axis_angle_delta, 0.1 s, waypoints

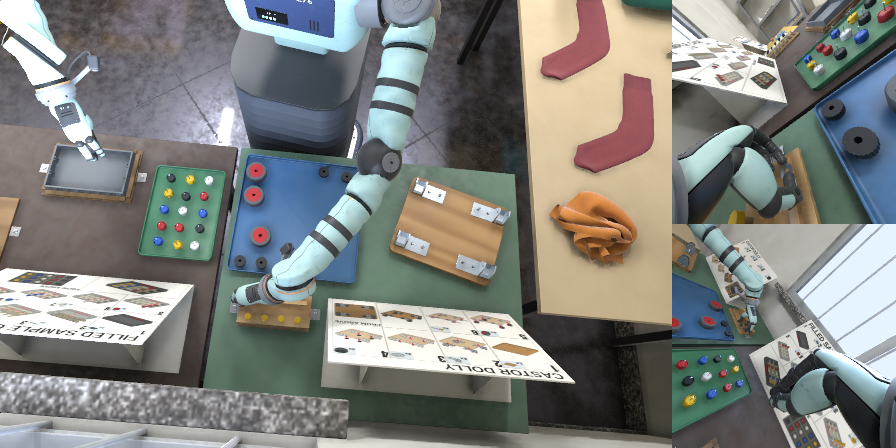R 469 -300 219, 14 10 -98, 81 57 18, 0, tips 12 34 104, 18 42 105, 4 41 105. L 648 43 11, 0 -1 -100, -44 90 -1, 5, tips 15 -26 90, 15 -51 91, 6 -36 57. Base. Camera 794 206 1065, -33 -2 -94, -22 97 6

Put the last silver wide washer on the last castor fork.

right position: 0.0 0.1 0.0; rotation: 0.09 0.37 -0.93 0.7; thumb: 0.0 0.4 -0.1; index: 0.0 -0.3 -0.1; middle: 0.0 -0.1 0.0
left position: -0.1 0.3 0.5; rotation: 0.76 0.64 0.08 0.1; gripper: 0.0; thumb: 0.1 -0.7 -0.3; index: 0.1 0.7 -0.3; middle: 0.0 0.0 -0.3
base: 0.0 0.0 0.0
